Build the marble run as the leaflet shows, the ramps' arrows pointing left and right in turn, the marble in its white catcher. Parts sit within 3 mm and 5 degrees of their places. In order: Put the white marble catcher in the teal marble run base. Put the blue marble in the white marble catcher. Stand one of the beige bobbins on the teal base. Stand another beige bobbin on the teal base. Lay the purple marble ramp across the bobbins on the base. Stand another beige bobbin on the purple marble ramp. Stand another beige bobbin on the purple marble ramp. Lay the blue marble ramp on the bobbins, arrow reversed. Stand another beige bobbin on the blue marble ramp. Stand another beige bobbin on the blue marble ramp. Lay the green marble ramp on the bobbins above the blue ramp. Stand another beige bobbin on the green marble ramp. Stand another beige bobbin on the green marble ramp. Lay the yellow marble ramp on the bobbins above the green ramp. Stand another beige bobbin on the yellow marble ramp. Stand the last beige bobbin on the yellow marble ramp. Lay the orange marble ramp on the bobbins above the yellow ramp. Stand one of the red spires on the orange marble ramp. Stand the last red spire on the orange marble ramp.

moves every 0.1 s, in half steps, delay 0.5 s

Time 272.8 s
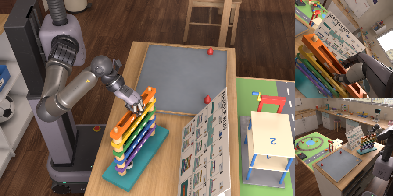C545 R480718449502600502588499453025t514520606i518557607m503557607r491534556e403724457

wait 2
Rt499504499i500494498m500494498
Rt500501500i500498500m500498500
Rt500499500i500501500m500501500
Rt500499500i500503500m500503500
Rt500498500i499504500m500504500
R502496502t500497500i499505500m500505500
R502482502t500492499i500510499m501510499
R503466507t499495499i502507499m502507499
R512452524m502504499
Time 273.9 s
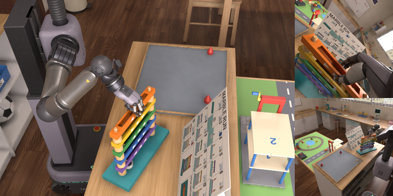C545 R480718449502600502588500453029t514517606i518558606m503558607r491534556e403724457

R527450547t499500499
R548462581i501500500
R564482607498498502500t500501500i501499500
R575500625
R578512632
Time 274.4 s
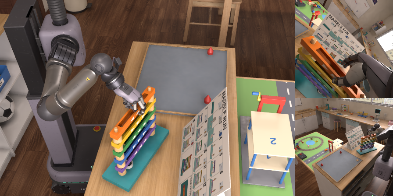C545 R481714450502600502588500453044t513511605i519568606m504567606r491534556e405721457

R583522629500496500500
R586532623
R593542614500496500500
R598552607
R602564597500498500500e587470548
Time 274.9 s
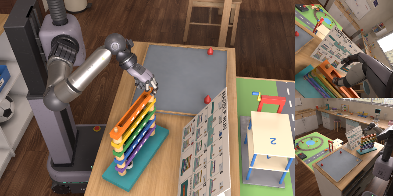C545 R494710472501600501589500454043t513511605i520567606m505567606r491534556e414708459

R604572587500498500500
R605580576
R609586568500496498500
R608590560
R609592556
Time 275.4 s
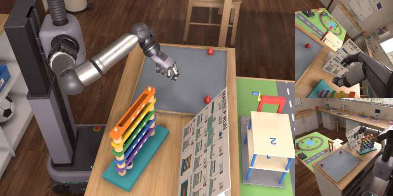C545 R514720496500600500590500455043t513512605i520567606m505567606r491534556e431696467

R607594552498498500500e588536583
R605594551e585548590
R594594545e571556586
R577590537498498498500
R551580524
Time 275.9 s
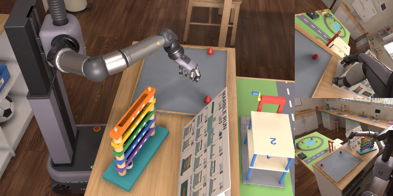C545 R537738511499600501590501457043t513512605i520567606m505567606r491534556e451696482

R530566513
R514546504
R504528501
R500512500
hold
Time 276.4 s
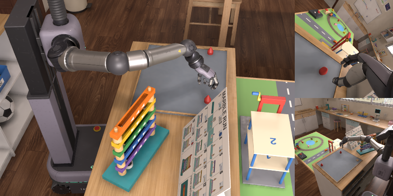C545 R556759521499600500591501458043t513512605i520567606m505567606r491534556e466707500

hold
hold
hold
hold
R496496501
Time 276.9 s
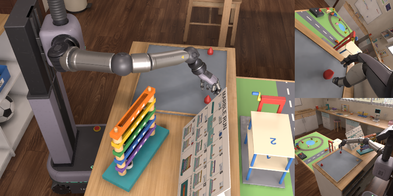C545 R558766521499600500591500458043t513512605i520567606m505567606r491534556e467710502

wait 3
R498514502
R497534504
R497558504
R499566504
R499562504e505536507
